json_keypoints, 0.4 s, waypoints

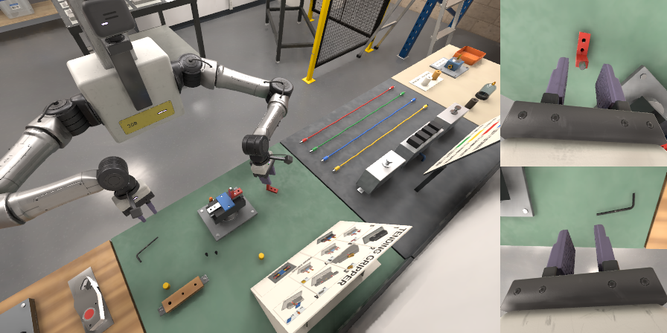R 440 -168 180, 32 5 -94, 16 -99 0, 28. L 521 269 91, 29 17 -94, 50 -86 0, 38. Base. Camera 893 -89 868, -47 34 -81, 59 81 0
{"right": {"points": [401.6, -174.3, 293.2, 436.5, -144.2, 179.8, 444.3, -192.0, 179.8]}, "left": {"points": [486.4, 248.8, 203.7, 535.5, 243.9, 90.5, 506.2, 294.0, 90.5]}, "base": [0.0, 0.0, 0.000]}

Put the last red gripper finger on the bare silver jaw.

{"right": {"points": [401.5, -174.3, 293.3, 436.4, -144.2, 179.9, 444.3, -192.0, 179.9]}, "left": {"points": [486.9, 248.9, 150.7, 536.1, 244.6, 37.6, 506.1, 294.3, 37.5]}, "base": [0.0, 0.1, 0.000]}
